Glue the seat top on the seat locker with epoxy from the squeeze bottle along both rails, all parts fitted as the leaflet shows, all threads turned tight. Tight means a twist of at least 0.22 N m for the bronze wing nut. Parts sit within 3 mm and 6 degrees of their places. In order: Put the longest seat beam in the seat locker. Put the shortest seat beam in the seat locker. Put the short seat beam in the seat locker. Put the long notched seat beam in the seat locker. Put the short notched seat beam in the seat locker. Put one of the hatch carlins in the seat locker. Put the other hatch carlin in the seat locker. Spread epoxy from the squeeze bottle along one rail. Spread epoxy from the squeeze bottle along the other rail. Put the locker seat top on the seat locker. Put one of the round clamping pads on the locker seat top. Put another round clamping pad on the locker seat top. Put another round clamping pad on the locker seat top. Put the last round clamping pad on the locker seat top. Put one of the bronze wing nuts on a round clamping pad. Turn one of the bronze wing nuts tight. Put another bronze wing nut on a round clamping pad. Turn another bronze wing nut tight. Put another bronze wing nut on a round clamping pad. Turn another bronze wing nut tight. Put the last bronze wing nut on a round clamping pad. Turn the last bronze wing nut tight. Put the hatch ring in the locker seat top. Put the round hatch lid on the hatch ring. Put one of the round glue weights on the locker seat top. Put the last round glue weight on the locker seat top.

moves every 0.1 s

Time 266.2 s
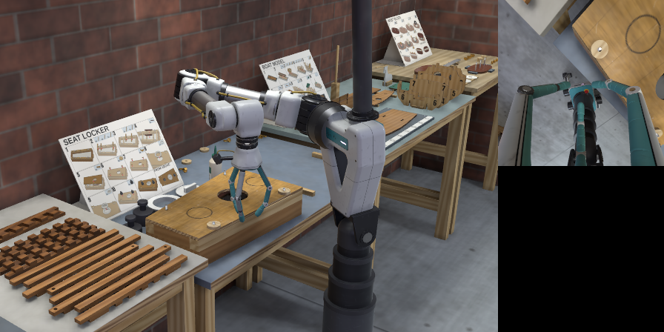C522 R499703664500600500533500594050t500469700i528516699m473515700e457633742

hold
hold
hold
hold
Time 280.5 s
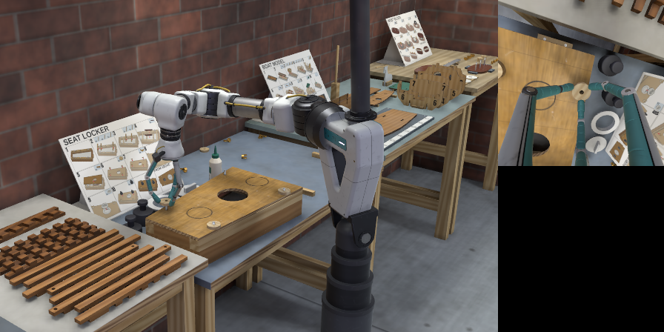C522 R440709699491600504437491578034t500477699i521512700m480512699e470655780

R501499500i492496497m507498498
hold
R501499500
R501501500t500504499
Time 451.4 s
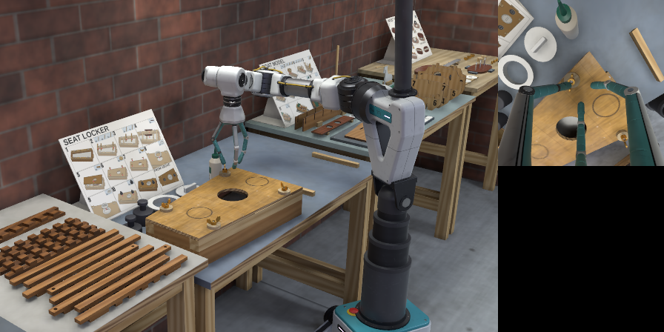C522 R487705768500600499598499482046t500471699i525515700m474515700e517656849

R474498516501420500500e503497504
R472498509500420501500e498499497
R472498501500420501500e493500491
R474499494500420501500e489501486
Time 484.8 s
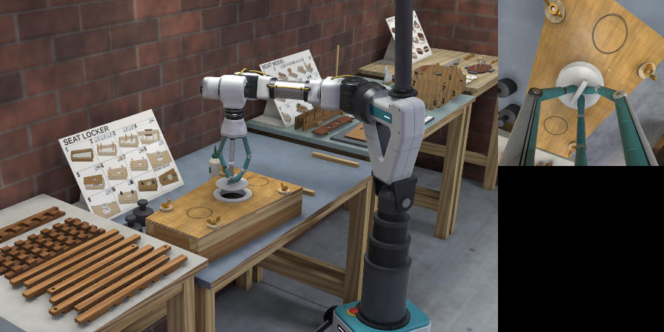C522 R490704729499600498580500440011t500485700i507506700m490506699e500651816

hold
hold
hold
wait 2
R502500499
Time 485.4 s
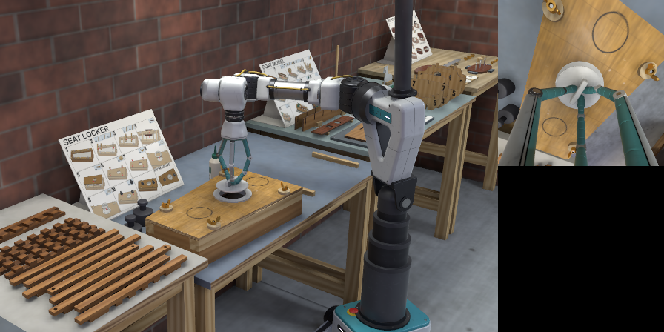C522 R490705729500600498580499440011t500485700i507506700m490506699e500651816

R503502498499499501500
R504504498499499502500
R504505498
R503505499
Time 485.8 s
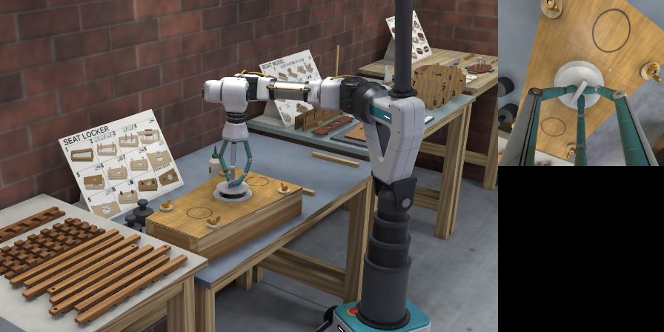C522 R490706728498600497581500441011t500485700i507506700m490506699e500652817

R502505499
R502506500
R502506500
R502506500
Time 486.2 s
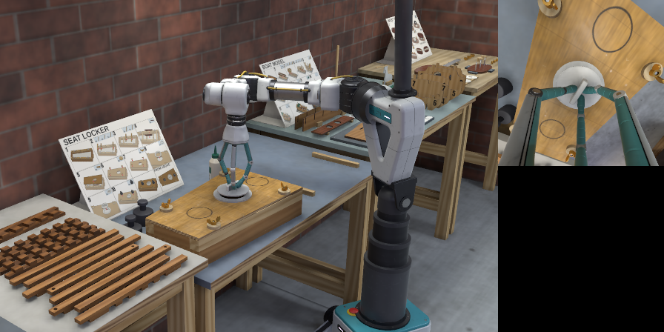C522 R490709728498600497581500441011t500485700i507506700m490506699e500653817

R501506499
R501505499
R501505498
R502505498
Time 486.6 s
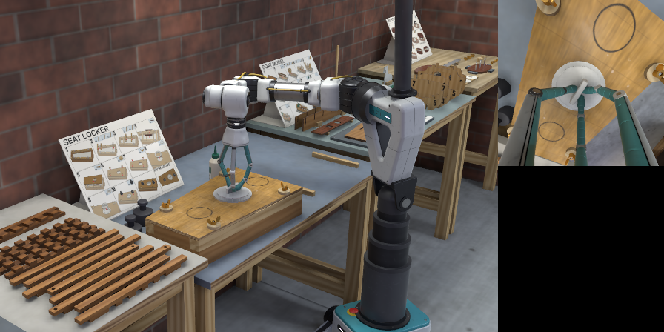C522 R490711728498600497581500441011t500485700i507506700m490506699e500654817

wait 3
Rt500504499i498496499
Rt500501500i499499500m500499500
Rt500499500i501500500m499500500
Rt500499500i501501500m498501500
Rt500498500i502501500
R501499500t500498500i503501500m497502500
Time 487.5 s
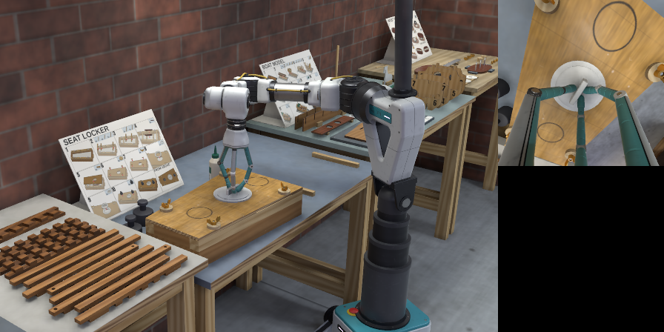C522 R490712728498600497581500441015t500482700i508507700m488507699e500654817

Rt500494500i508503500m494503500
Rt500496500i510504500m494503501
Rt500499500
Rm498501500
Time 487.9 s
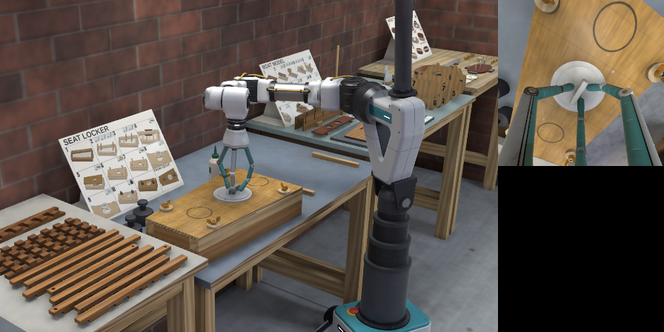C522 R490712728498600497581500441029t500478700i518511700m482510700e500654817

Rt500500499i502501500m498501500
Rt500499500
Rt500499500
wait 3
R501495499
R501486499
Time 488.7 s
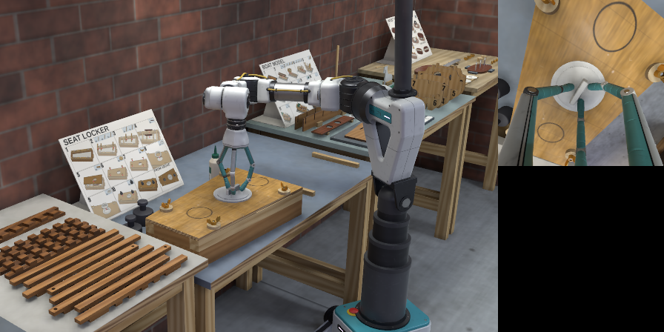C522 R490711728498600497581500441032t500477700i519512700m481511700e500654817

R501474499501500500500
R501465499502500499500
R501463499503500498500e497479491
R501472499e498482493
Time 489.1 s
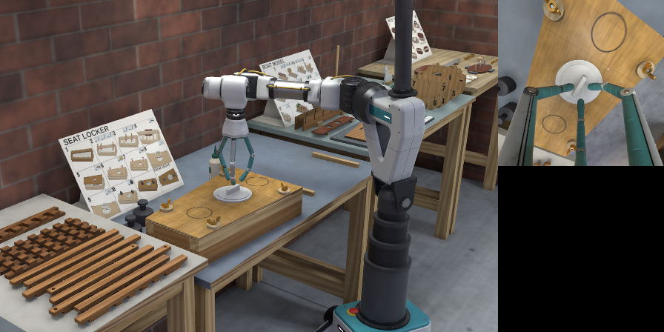C522 R490702728499600499581500441032t500477700i519512700m481511700e499650815

R501483499502500499500e499488496
R502493499e500495499
hold
hold
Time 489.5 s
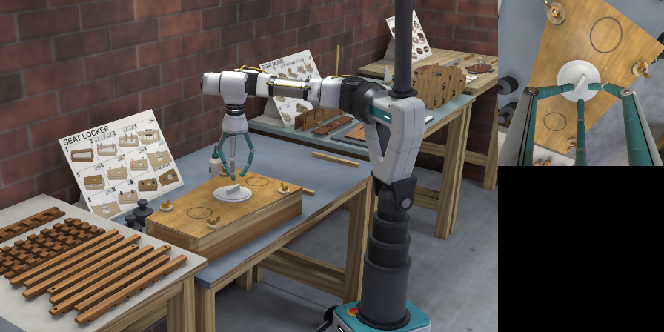C522 R490699728500600500580500441032t500477700i519512700m481511700e499647814

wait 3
R501499499
hold
hold
B501501499
B507506493
B518514482
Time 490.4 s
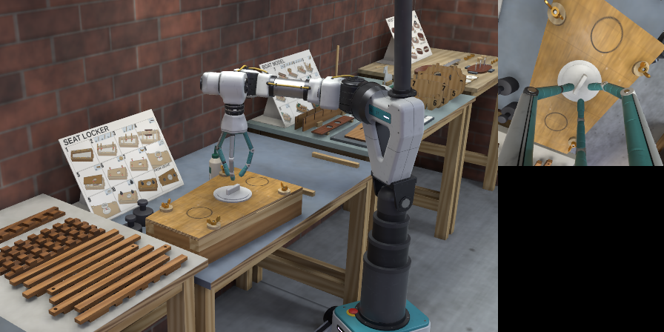C522 R489699728500600500580500440032t500477700i519512700m481511700e499647813

B530523470
B540531460
B547536453
B551537450
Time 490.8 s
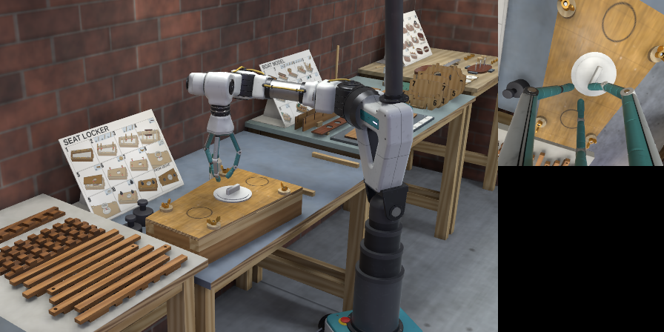C522 R477699725500600500572500431032t500477700i519512700m481511700e497647808

B550536451
B545533455
B538527462
B527519473
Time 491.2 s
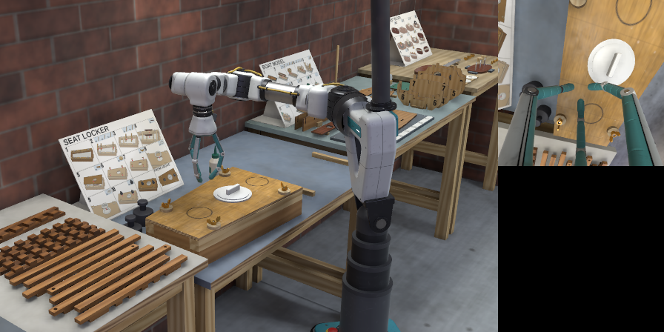C522 R465699724500600500563500423032t500477700i519512700m481511700e495647806

B515510485
hold
hold
hold
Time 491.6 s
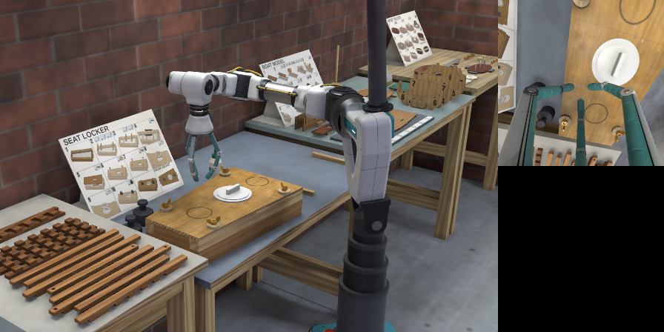C522 R463699725500600500562500422032t500477700i519512700m481511700e495647806

hold
hold
hold
hold
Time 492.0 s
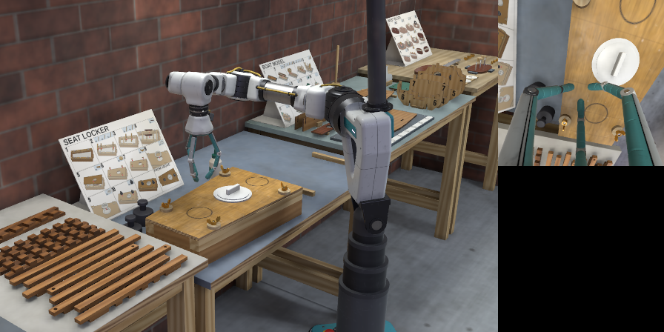C522 R463699725500600500562500422032t500477700i519512700m481511700e494647805

R501499499
hold
hold
R486502500t500498500i501501500m498501500
R468506501i502501500
